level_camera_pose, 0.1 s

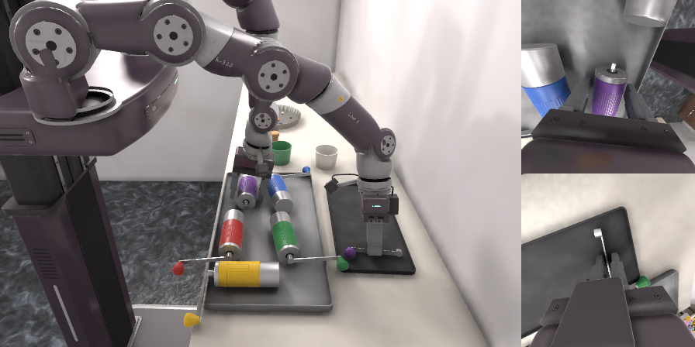R 236 554 618, 6 95 -30, -20 -29 -94, 14. L -40 550 813, -20 98 1, -98 -20 3, 61. Base. Camera 576, 0 51 86, 100 1 0
R559638404506595470480471406014 L490637453480598501402480503061 B500500500

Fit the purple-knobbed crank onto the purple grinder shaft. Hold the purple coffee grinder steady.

R559639404506595470480471406014
